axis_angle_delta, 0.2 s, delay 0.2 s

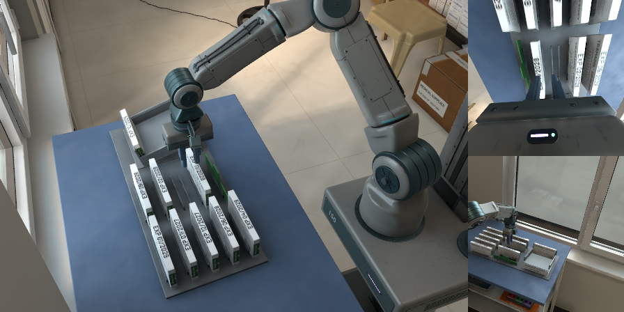R 479 -265 130, 0 -2 -100, 100 5 0, 22. Base. Camera 648 541 976, -23 -66 -71, -94 34 0

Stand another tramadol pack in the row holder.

position: -4.2 9.1 -0.4; rotation: 0.93 0.36 0.03 0.4
base: 0.0 0.0 0.0
